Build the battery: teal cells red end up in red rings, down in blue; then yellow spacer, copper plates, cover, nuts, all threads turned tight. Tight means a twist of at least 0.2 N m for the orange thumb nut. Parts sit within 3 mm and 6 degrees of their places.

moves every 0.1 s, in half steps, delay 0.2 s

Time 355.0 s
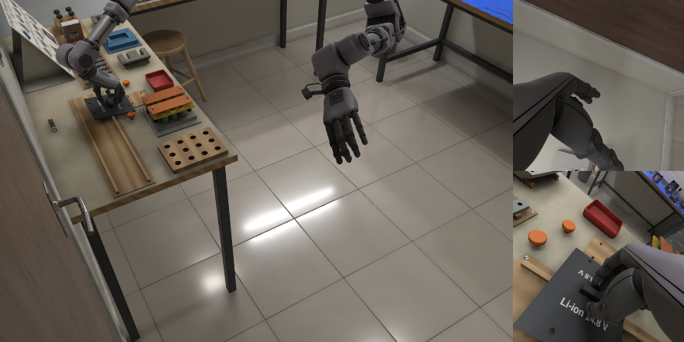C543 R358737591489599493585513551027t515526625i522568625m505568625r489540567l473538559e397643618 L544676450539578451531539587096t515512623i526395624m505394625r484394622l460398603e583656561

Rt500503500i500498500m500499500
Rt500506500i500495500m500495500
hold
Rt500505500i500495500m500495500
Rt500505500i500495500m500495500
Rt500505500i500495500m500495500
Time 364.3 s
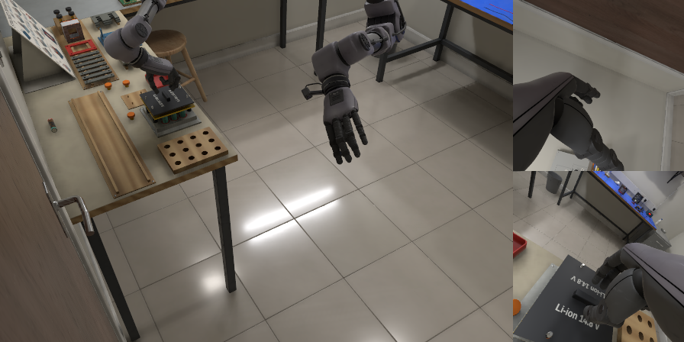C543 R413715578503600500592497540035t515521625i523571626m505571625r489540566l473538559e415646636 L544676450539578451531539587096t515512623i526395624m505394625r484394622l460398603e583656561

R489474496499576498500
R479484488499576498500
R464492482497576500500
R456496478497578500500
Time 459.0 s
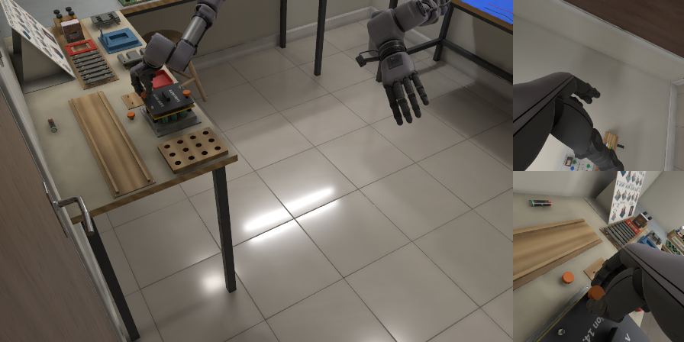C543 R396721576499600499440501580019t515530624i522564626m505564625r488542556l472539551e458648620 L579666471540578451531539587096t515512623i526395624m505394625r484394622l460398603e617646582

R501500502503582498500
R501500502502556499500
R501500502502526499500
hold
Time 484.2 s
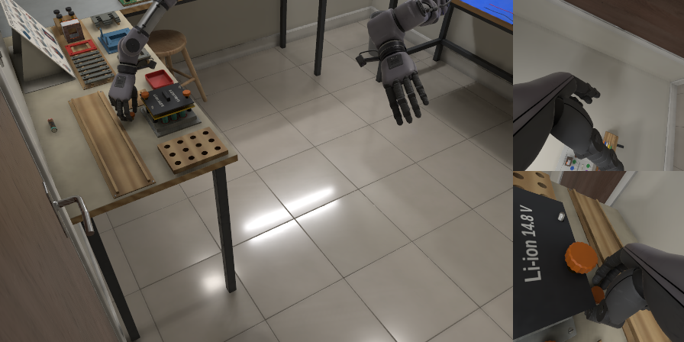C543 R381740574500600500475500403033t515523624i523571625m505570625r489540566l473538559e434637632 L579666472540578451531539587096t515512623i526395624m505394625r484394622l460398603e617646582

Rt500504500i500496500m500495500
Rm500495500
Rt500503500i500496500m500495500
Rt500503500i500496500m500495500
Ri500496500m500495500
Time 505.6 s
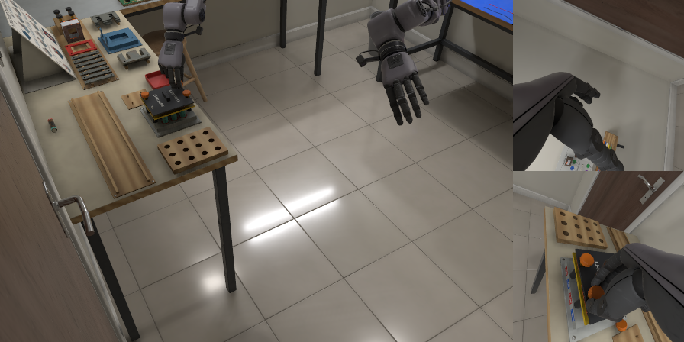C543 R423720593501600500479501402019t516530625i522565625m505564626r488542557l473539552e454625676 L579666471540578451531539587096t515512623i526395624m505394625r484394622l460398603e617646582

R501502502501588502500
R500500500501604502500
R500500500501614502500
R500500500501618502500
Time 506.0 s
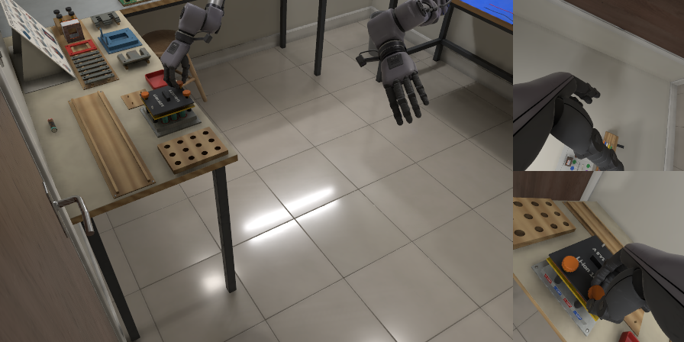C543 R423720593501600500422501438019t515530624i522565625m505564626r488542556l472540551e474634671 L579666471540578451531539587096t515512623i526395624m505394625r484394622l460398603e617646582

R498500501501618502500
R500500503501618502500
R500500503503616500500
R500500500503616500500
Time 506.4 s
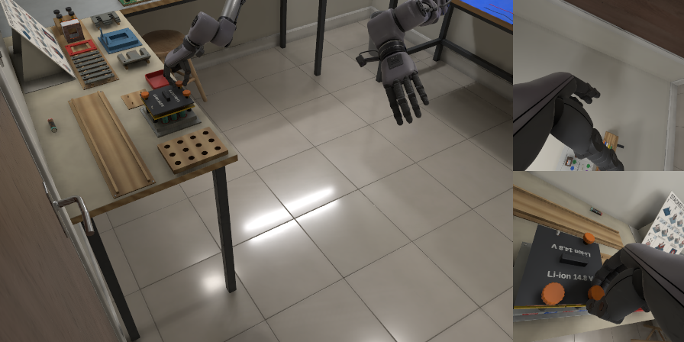C543 R423720592501600499401501510019t515530624i522564625m505564626r488542556l472540551e482642658 L579666471540578451531539587096t515512623i526395624m505394625r484394622l460398603e617646582

R501500502503598500500
R501500502502574499500
R501500502502546499500
R501500502502518499500
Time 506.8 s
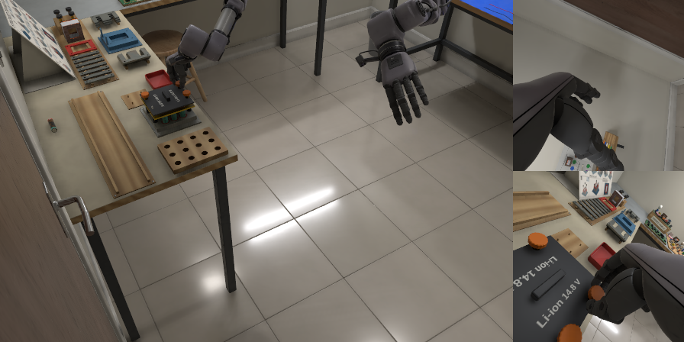C543 R422721592499600499440500580019t515530624i522564625m505563626r488542556l472540551e478649640 L579666471540578451531539587096t515512623i526395624m505394625r484394622l460398603e617646582

R501500502502504499500
hold
Rt500509499m500495499r500501500l500501500
R501500502500496500500t500504499i500498499m500498499
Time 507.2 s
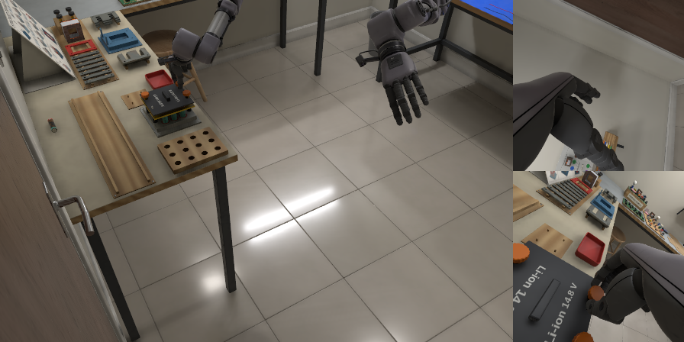C543 R422721592500600500458500591019t515529624i522564625m505563625r488542556l472540551e475650636 L579666472540578451531539587096t515512623i526395624m505394625r484394622l460398603e617646582

R501500502500492500500t500500499i500501500m500500499r500499500l500499500
R501500502500478500500t500499499m500501499r500499500l500499500
R503500500500458500500i500501500m500501500
R503500500500432500500t500499500i500501500m500501500
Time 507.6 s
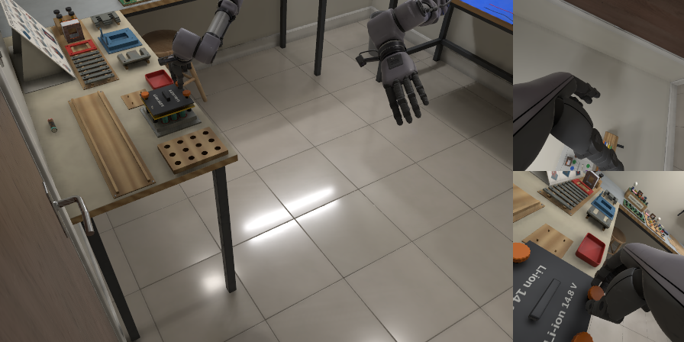C543 R422720592500600500456500590021t515529624i522564625m505564626r488543556l472540551e475650636 L579666472540578451531539587096t515512623i526395624m505394625r484394622l460398603e617646582

R501500502500410500500t500498500i500502500m500502500
R500500500500396500500t500497500i500502500m500503500
R500500500497392500500t500499500i500502500
R500498500497392500500m500502500r500499503l500499502
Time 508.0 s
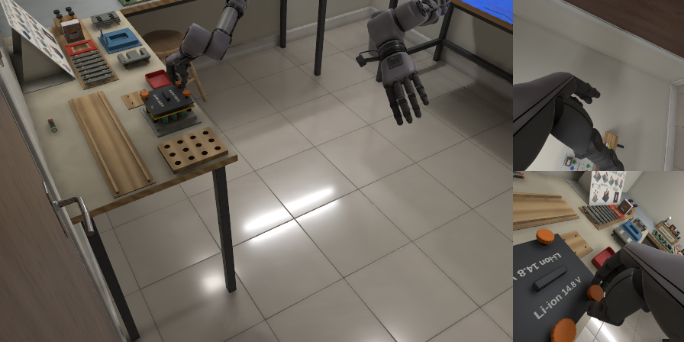C543 R423721593500600501420500559024t515527624i522566625m505565625r488542556l472539551e481648645 L579666471540578451531539587096t515512623i526395624m505394625r484394622l460398603e617646582

R501498502498394501500r500499505l500499504
R501498502498394501500r500498508l500499505
R500498500497392500500l500499505
R498498501497400500500t500500501r500500504l500499504
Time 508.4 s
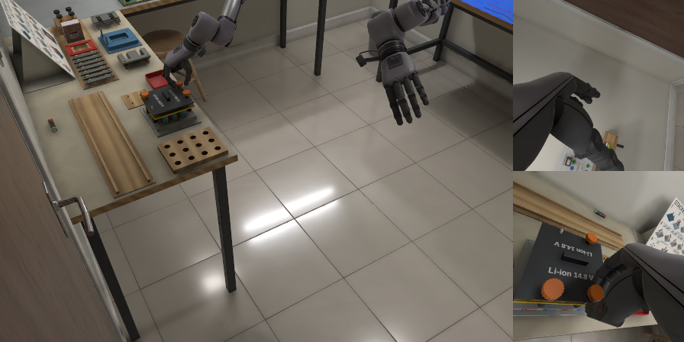C543 R423721593500600501404500473028t515526624i522568625m505568625r488541559l473538554e478637668 L579666472540578451531539587096t515512623i526395624m505394625r484394622l460398603e617646582

R500498500499414498500r500500502
R500498500499422498500r500500502
R497498500499426498500
R497500502500430500500
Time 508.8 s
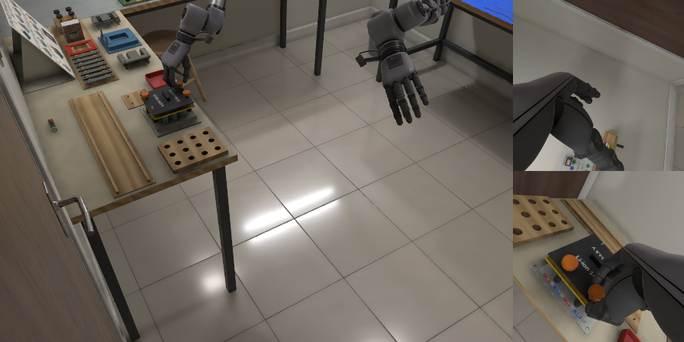C543 R423721593500600501445501417028t515526625i522569625m505568625r489540565l473537559e464629676 L579666472540578451531539587096t515512623i526395624m505394625r484394622l460398603e617646582

R498500501500430500500
R500500500500426500500l500500501
R500498500500424497500
R500498500500424497500
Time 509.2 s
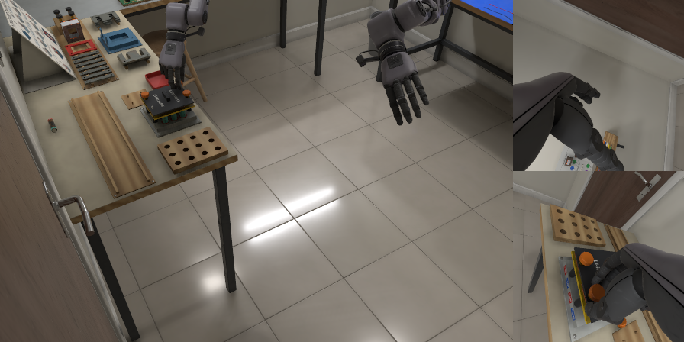C543 R423721593499600500488500401028t515526625i522569625m505568625r489540566l473537559e452624676 L579666472540578451531539587096t515512623i526395624m505394625r484394622l460398603e617646582

R499498498502414499500
R499498498502402499500
R499498498500394497500
R498500501500394497500
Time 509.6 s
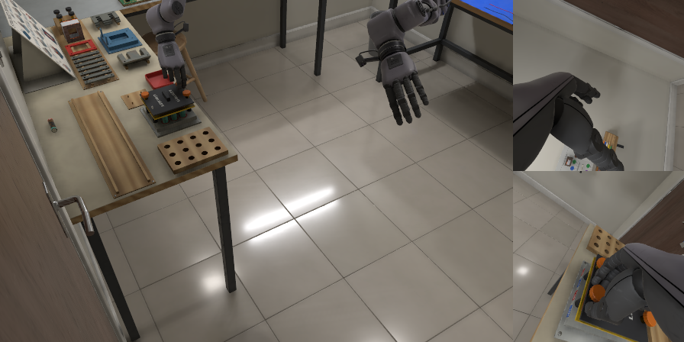C543 R423721593499600500545501411028t515526625i522569625m505568625r489540566l473537560e435619669 L579666472540578451531539587096t515512623i526395624m505394625r484394622l460398603e617646582

R500500500503394498500
R499500498504394499500
R497500500503392500500
R497500500503394500500
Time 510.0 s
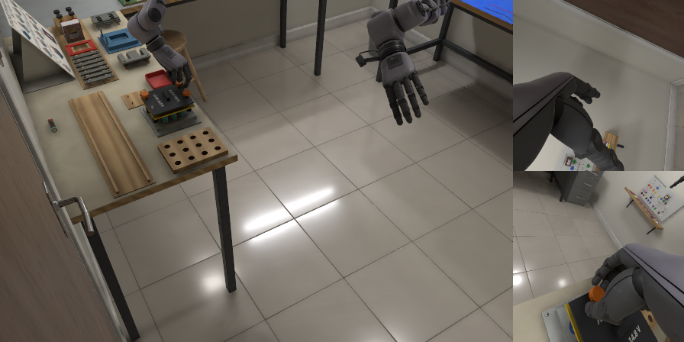C543 R423721593500600499598500480028t515526625i522569625m505568625r489540566l473537560e434631651 L579666472540578451531539587096t515512623i526395624m505394625r484394622l460398603e617646582

R499500498504410502500
R500500497504432502500
R498498501504460502500
hold
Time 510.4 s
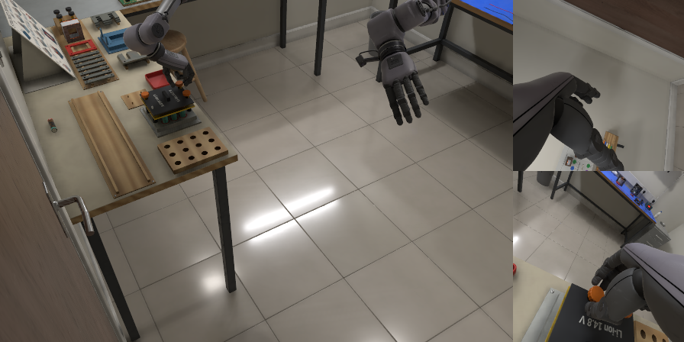C543 R422721593500600498590500544028t515526625i522569625m505568625r489540566l473537560e442639640 L579666471540578451531539587096t515512623i526395624m505394625r484394622l460398603e617646582

R498500501
hold
hold
hold
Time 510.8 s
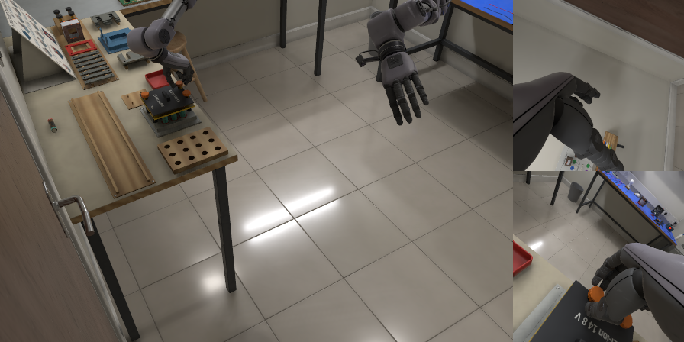C543 R422720593500600500581500559028t515526625i522569625m505568625r489540566l473537560e445642636 L579666472540578451531539587096t515512623i526395624m505394625r484394622l460398603e617646582

Rt500504500i500497500m500497500
R498500501500504500500t500506500i500495500m500495500
R498500501500508500500t500506500i500495500m500495500
R498500501500514500500t500500499i499495500m500495500
R500500500500532500500i499494500m500500499
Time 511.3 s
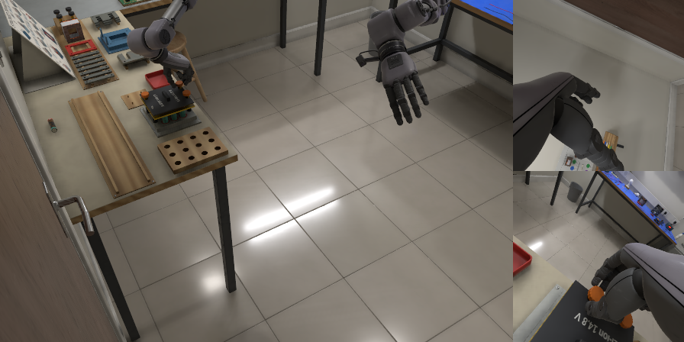C543 R422720593500600500582500558023t515528625i522566625m505566625r489540566l473537560e445642636 L579666472540578451531539587096t515512623i526395624m505394625r484394622l460398603e617646582

R500500500500554500500t501507498i500498499m500498499
R498500501500582500500t501513498i500498499m500497499r500500498l500500498
R500500500497602500500t501513498m500495499r500500497
R501498502497616500500i500496499l500500497
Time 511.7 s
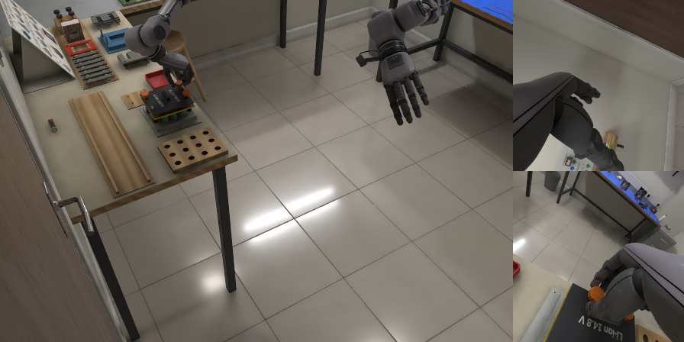C543 R422721593499600500593500536021t515528624i522562626m505564625r489540566l473537560e441639640 L579666472540578451531539587096t515512623i526395624m505394625r484394622l460398603e617646582

R503500500499618498500t501510498m500494498r500500497
R503500500499616498500i500495498r500500497l500500498
R501500502498616501500l500500498
R501500502498606501500r500500497l500500498
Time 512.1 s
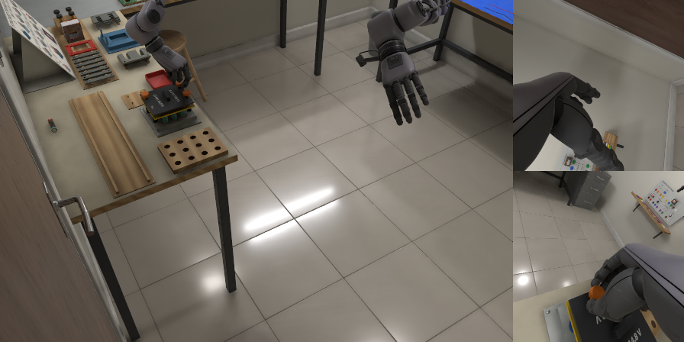C543 R422721593500600501585501447019t515531625i522564626m505565626r489540562l473537556e432623661 L579666472539578451531539587096t515512623i526395624m505394625r484394622l460398603e617646582

R500500500498592501500
R500500500498582501500t501508497m500493497r500501497l500501498
R500500500497578502500
R500500500497574502500
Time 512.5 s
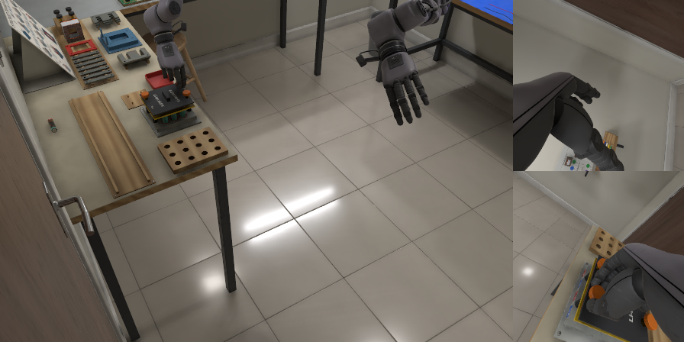C543 R423721593500600502534501406019t515531625i522565625m505565626r489540559l473537554e437619670 L579666472540578451531539587096t515512623i526395624m505394625r484394622l460398603e617646582

R500500500500570503500i499494499r500501499l500501498
R500500500500570503500
R500500500500570503500
R498500501500570503500t500509498r500501499l500501499
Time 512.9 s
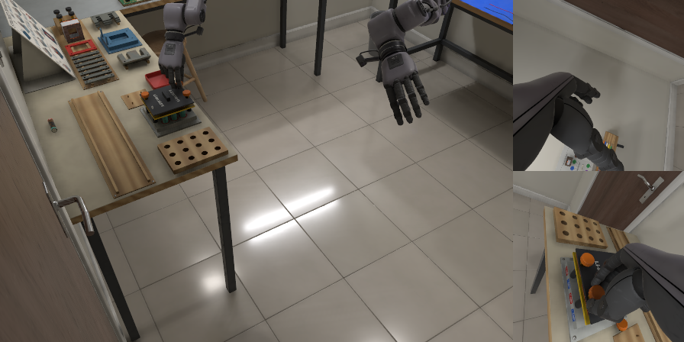C543 R423721593501600501471501404019t515531624i522565625m505565625r488541557l473539552e459627676 L579666471540578451531539587096t515512623i526395624m505394625r484394622l460398603e617646582

R500500500501584502500
R498500501500600500500
R498500501500614500500
R498500501501616502500
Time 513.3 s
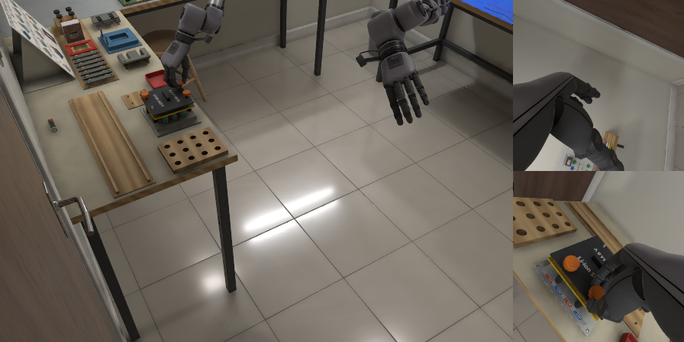C543 R423721592500600500430501429019t515531624i522564626m505565625r488542556l472540551e470632674 L579666471540578451531539587096t515512623i526395624m505394625r484394622l460398603e617646582

R498500501501618502500t500507498m500495498
R497500502501614502500i500495499r500500501l500500501
R497500502503618500500
R500500503502616499500i500496499m500496499r500500502
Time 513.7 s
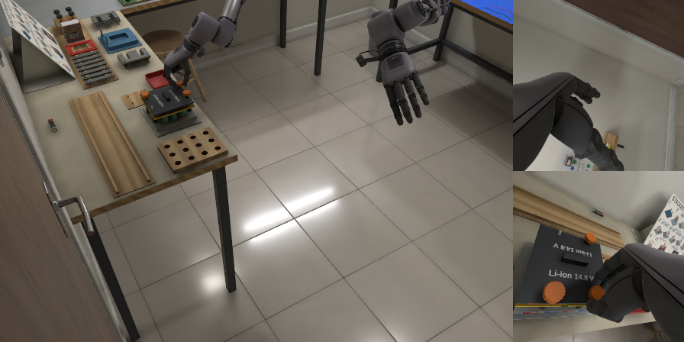C543 R423721592500600499402500519019t515530625i522564626m505564625r488543556l472540551e483645654 L579666471540578451531539587096t515512623i526395624m505394625r484394622l460398603e617646582

R500500503502600499500l500500501
R500500503503580500500t501509498
R502500503503548500500t501508499
R502500503502520499500
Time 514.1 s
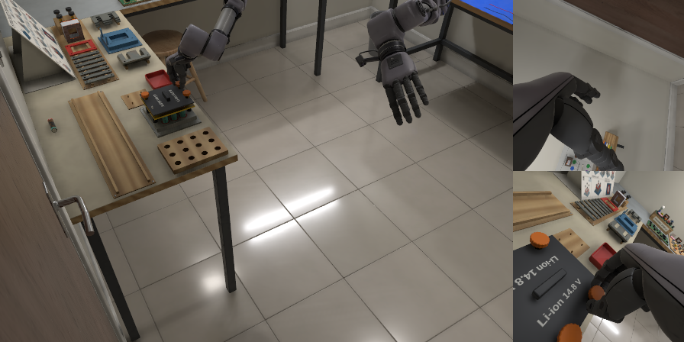C543 R422721592500600499445501583020t515530624i522564626m505564625r488543558l472540552e476650637 L579666471540578451531539587096t515512623i526395624m505394625r484394622l460398603e617646582

Rt500508498
R501500502t500509497
Rt500510497i500495498m500495498r500500499l500500499
R501500502502496499500t500504499i500498499m500498499
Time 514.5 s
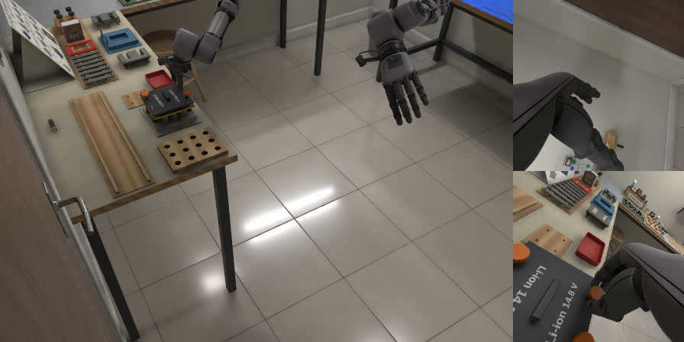C543 R422721592499600500458500591020t515530625i522564626m505564625r488543558l472540552e475650636 L579666472540578451531539587096t515512623i526395624m505394625r484394622l460398603e617646582

R502500503500494500500t500500501i500500501m500500499r500500501l500500501
R502500503500480500500t500499500i500501500m500501500r500500501l500500501
R501500502500458500500t500499500m500501500
R501500502500434500500t500499500i500501500
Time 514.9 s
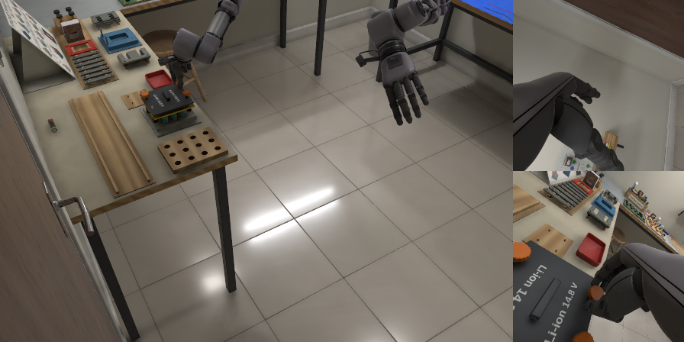C543 R422721592500600500455500589021t515529625i522565626m505565625r488543558l472540552e475650636 L579666471540578451531539587096t515512623i526395624m505394625r484394622l460398603e617646582

R501500502500408500500t500499500i500502500m500502500
R501500502500394500500t500496500i500505500m500504500
R501500502498390501500i500504500m500503500
R500498500498388501500i500502500r500499502l500499501
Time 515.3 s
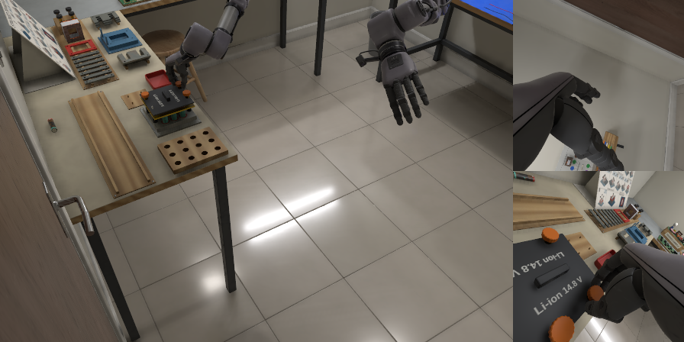C543 R423721593500600501416500554025t515527625i522566626m505566625r488543558l472540553e481648645 L579666472540578451531539587096t515512623i526395624m505394625r484394622l460398603e617646582

R500498500498390501500t500500499i500499500r500498504l500499504
R502498499497390500500r500498506l500499504
R503498500497392500500r500499505l500499504
R501496502498398501500t500501500r500499504l500499503
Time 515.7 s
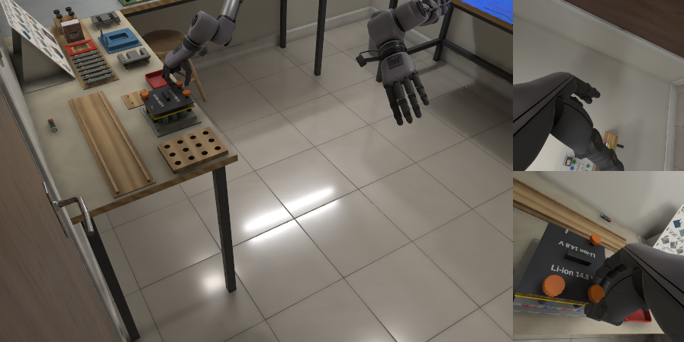C543 R423721593500600501403500476030t515524625i522569626m505569625r488541561l473539555e480640663 L579666472540578451531539587096t515512623i526395624m505394625r484394622l460398603e617646582

R500496500498410501500m500499500
R500496500497418500500r500500501
R500498500499424498500l500500501
R498498501500426500500
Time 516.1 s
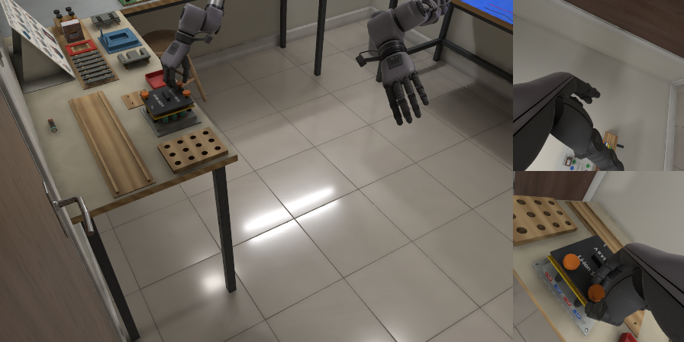C543 R423721593500600501443500418028t515525624i522568626m505568625r489540566l473538559e468631674 L579666472540578451531539587096t515512623i526395624m505394625r484394622l460398603e617646582

R500498500500426500500
R500498500500428500500
R500498500499426498500
R500498500500424497500
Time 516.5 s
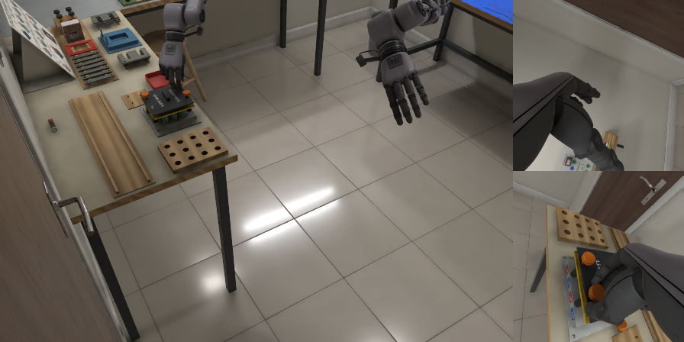C543 R423721593499600501494501400028t515526624i522568626m505568625r489540566l473538559e453624676 L579666472540578451531539587096t515512623i526395624m505394625r484394622l460398603e617646582

R499498498502412499500
R499498498502400499500
R499496498500396497500
R497498500500394497500
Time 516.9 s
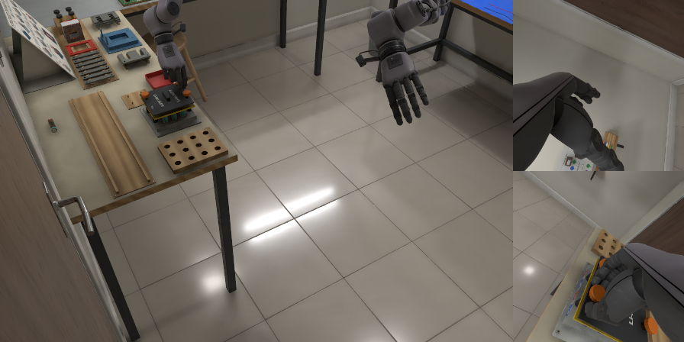C543 R423721593498600500554501416028t515526624i522568626m505568625r489540566l473538559e435619669 L579666472540578451531539587096t515512623i526395624m505394625r484394622l460398603e617646582

R498500501502392499500
R500500500503390500500
R499500498503392500500
R497500500503396500500
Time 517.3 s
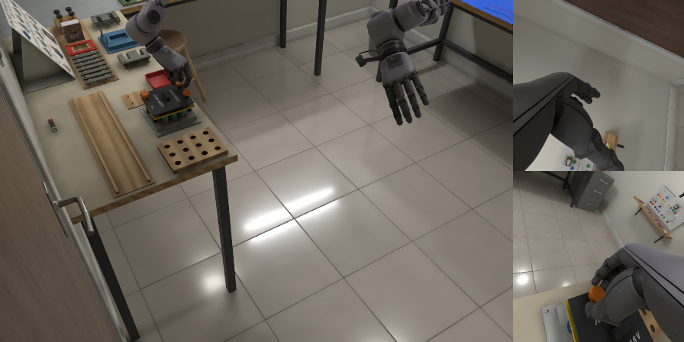C543 R423721593499600499600500490028t515526624i522568626m505568625r489540566l473538559e435631651 L579666472540578451531539587096t515512623i526395624m505394625r484394622l460398603e617646582

R499500498504410502500
R500500500504432502500
R500500500504460502500
R498500501504486502500
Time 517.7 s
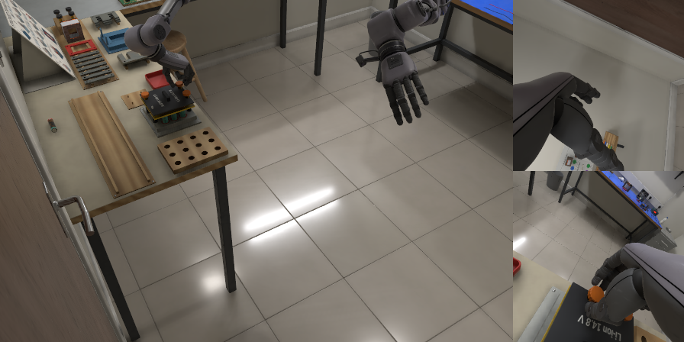C543 R422721593500600498587500549028t515526624i522568626m505568625r489540566l473538559e442639640 L579666472540578451531539587096t515512623i526395624m505394625r484394622l460398603e617646582

hold
hold
R500500500500502500500t500501500i500497500m500498500
R499500498500504500500t500505500i499493500m500495500
R500500500500508500500m500495500
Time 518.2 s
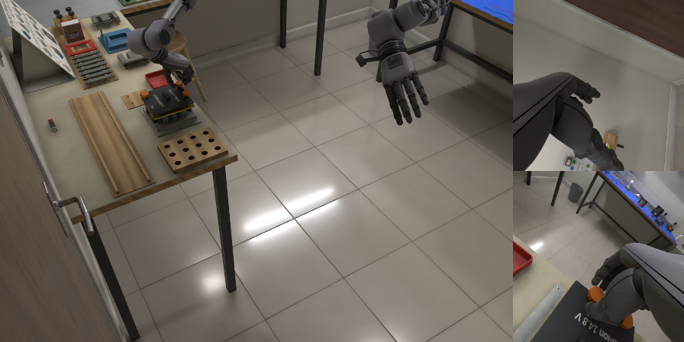C543 R422721593500600500581500559028t515526624i522568626m505568625r489540566l473538559e445642636 L579666472540578451531539587096t515512623i526395624m505394625r484394622l460398603e617646582

R500500500500514500500t499505500i499493499m500495500
R500500500500532500500t500502499i500497499m500499499
R500500500500554500500t501507498i500496499m500498499r500500498l500500498
R498502501498582501500t502510497i500495498m500497498r500500497
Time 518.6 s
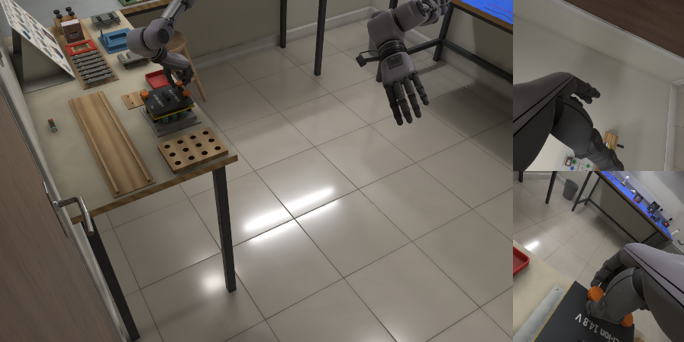C543 R422721593500600500584500554021t515528625i522563626m505564626r489540566l473538559e444641637 L579666472540578451531539587096t515512623i526395624m505394625r484394622l460398603e617646582

R501500502498604501500t502509498l500500497
R501500502499614498500i499494498m500496498r500500497
R501500502499618498500r500500497l500500498
R501500502498616501500t502509498m500496499l500500498
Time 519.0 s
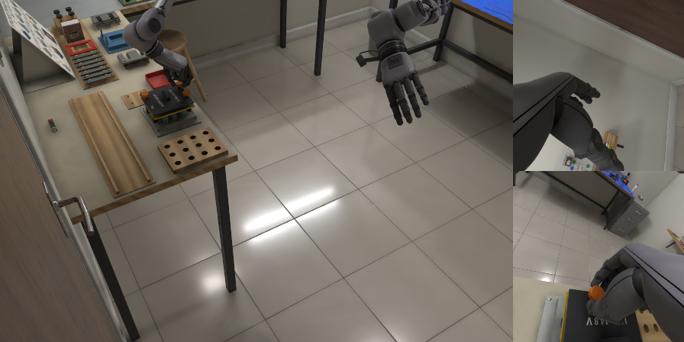C543 R422721593499600500600501500019t515529624i522563626m505564625r489540563l473538557e436633648 L579666472540578451531539587096t515512623i526395624m505394625r484394622l460398603e617646582

R500500503498614501500r500500497l500500498
R500500503497602500500
R500500503498592501500t502508498r500501497l500501498
R500500503498582501500
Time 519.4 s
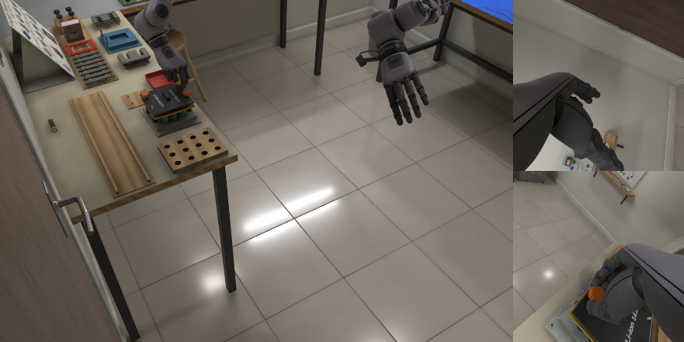C543 R423721593500600501564501423019t515530624i522563626m505564625r489540560l473538555e433620665 L579666472540578451531539587096t515512623i526395624m505394625r484394622l460398603e617646582

R501500502498576501500
R500500503500572503500i499493498m500495498r500501499l500501498
R501500502500570503500
R501500502500572503500
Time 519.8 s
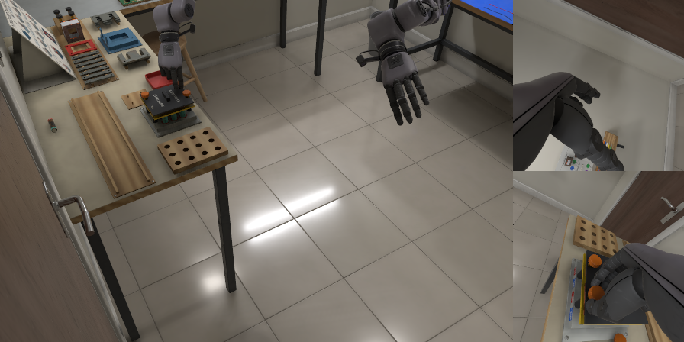C543 R423721593501600501505501400019t515530624i522564626m505564625r488541557l473539553e445621674 L579666471540578451531539587096t515512623i526395624m505394625r484394622l460398603e617646582

R501500502500570503500
R501500502500570503500
R501502502501584502500
R501502502501600502500
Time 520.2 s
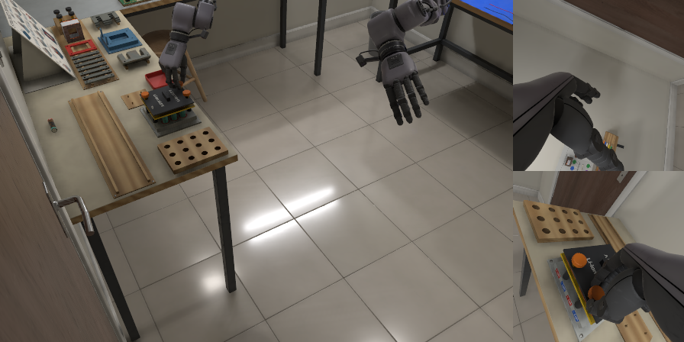C543 R423721593501600500454501411019t515530624i522564626m505564625r488542556l472540551e462628676 L579666471540578451531539587096t515512623i526395624m505394625r484394622l460398603e617646582

R501500502502614503500
R500500500502616503500
R500500500501618502500
R500500500501616502500
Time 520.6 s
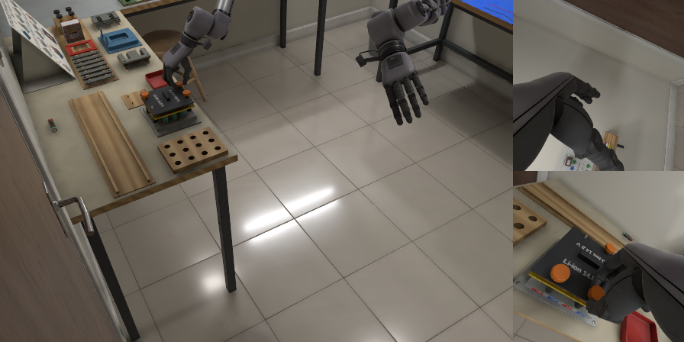C543 R423721592501600500407501464019t516530624i522564626m505564625r488542556l472540551e477637668 L579666472540578451531539587096t515512623i526395624m505394625r484394622l460398603e617646582

R500500500503618500500
R501500502503616500500
R501500502504604499500
R500500500504580499500
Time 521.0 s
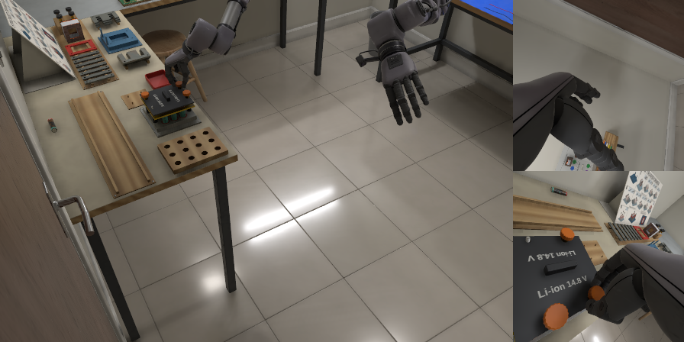C543 R422721592500600498413501549019t515529624i522563626m505563625r488542556l472540551e482647649 L579666472540578451531539587096t515512623i526395624m505394625r484394622l460398603e617646582

R500498500504550499500
R503498500502520499500
hold
hold
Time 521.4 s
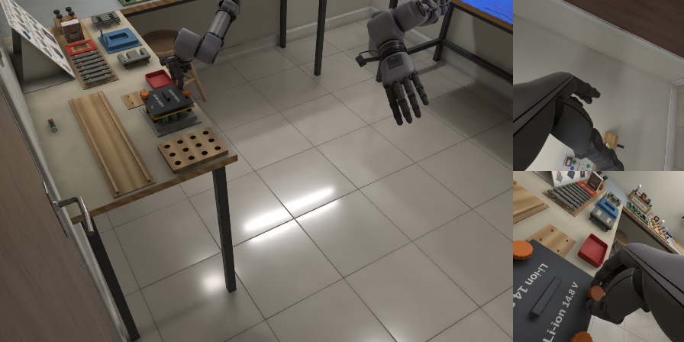C543 R422721592499600500456500590019t515529624i522563625m505563625r488542556l472540551e475650636 L579666472540578451531539587096t515512623i526395624m505394625r484394622l460398603e617646582

Rm500497499r500501499l500501500
R502500499502498499500t500504499i500497499m500498499
R502500499500490500500t500499500i500501500m500500499r500499500l500499500
R503500500500472500500m500501500r500499501l500499500
